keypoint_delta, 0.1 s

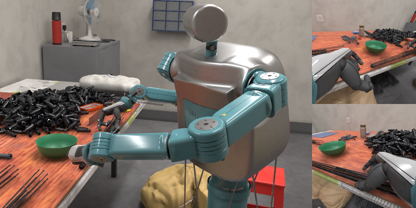R -189 522 1487, -8 74 -66, -99 0 13, 30, tips 15 16 124, 15 77 126, 6 45 82. L -197 498 1081, 14 72 68, 97 4 -23, 24, tips 16 -20 107, 16 -75 108, 6 -43 74. Camera 553, 1 26 97, 100 -4 0

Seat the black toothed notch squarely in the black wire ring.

R500491508497500500506500499t500500500i500499500m500500496 L538486463506500500498500503t500500500i500500500m500500500
